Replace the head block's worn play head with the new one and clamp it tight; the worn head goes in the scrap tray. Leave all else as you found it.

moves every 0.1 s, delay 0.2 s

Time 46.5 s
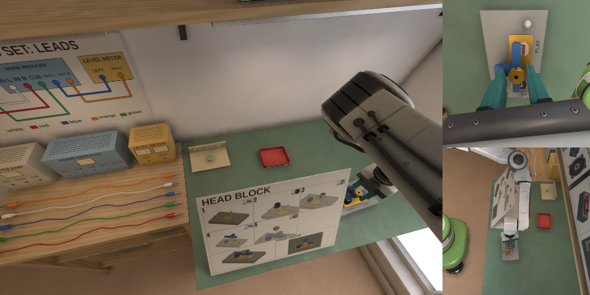C553 R626655313500600500545500411033e560548306

hold
R500500500500500500476
hold
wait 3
R500500500
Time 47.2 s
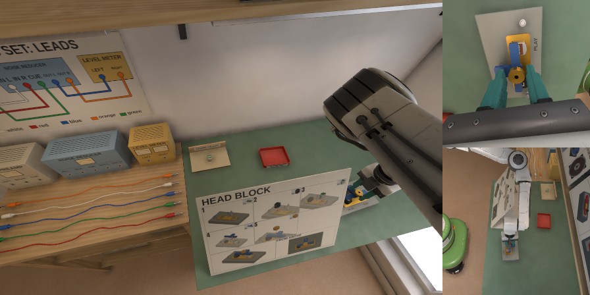C553 R626655313500600500536500407033e560547306

R500500500500496500500
R500500500500479500500
R500499500500461500500e500500500
R500499500500453500500
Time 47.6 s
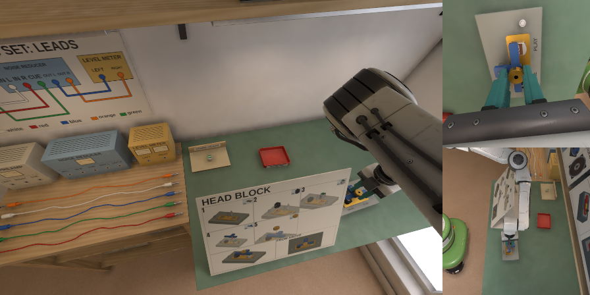C553 R626655313500600500538500407025e560547306

R500499500500451500500
R500499500500450500500e498500500
R500499500500450500500
R500498500500450500500e499499500
